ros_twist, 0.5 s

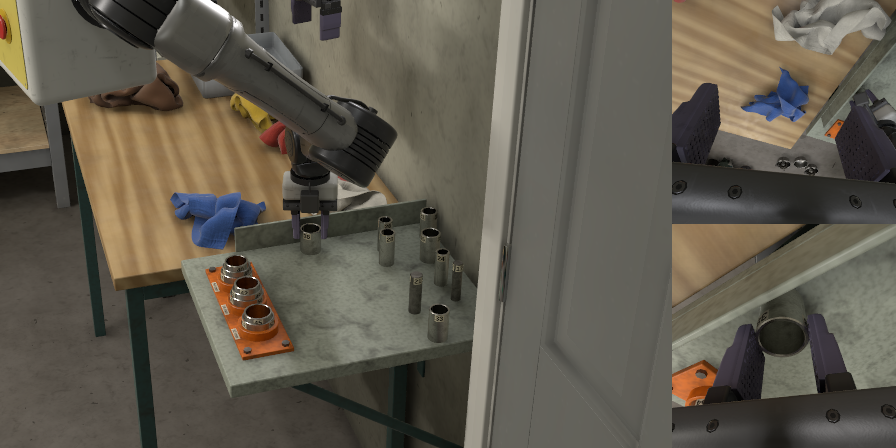R 411 -5 50, 0 0 -100, 85 -52 0, 38. L 563 239 329, 0 0 -100, 0 -100 0, 94. Camera -450 -1513 1057, 45 74 -50, 86 -51 1

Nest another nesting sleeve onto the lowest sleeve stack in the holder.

right_twist: {linear: {x: 0.000, y: 0.000, z: 0.024}, angular: {x: 0.00, y: 0.00, z: 0.00}}
right_gripper: {position: 0.026}
left_twist: {linear: {x: 0.000, y: 0.000, z: 0.000}, angular: {x: 0.00, y: 0.00, z: 0.00}}
left_gripper: {position: 0.094}
